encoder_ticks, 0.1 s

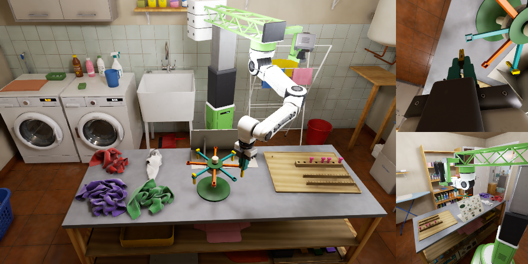R joints 5 85 94 67 -87 -85 4, 769 -386 274, 0 1 -100, -97 -23 0, 11. Torso joints 586. Base. Camera 1481 -979 1074, -74 37 -56, 44 90 0
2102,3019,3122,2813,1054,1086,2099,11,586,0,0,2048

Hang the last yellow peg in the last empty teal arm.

2142,3014,3113,2793,1061,1083,2077,0,586,0,0,2048
